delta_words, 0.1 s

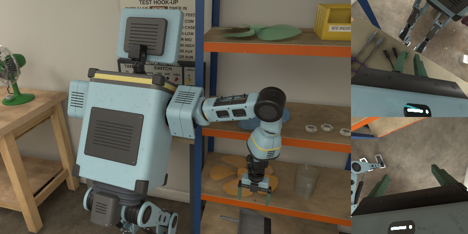R 330 898 965, 1 100 -1, 93 -1 -37, 110. L -140 708 1440, 4 74 -67, -100 -1 -7, 24. Base. Camera 1611, -1 44 90, 100 3 0

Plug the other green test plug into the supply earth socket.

R tipaway 0 L right 9 down 5 near 3 cw 11 B500500500
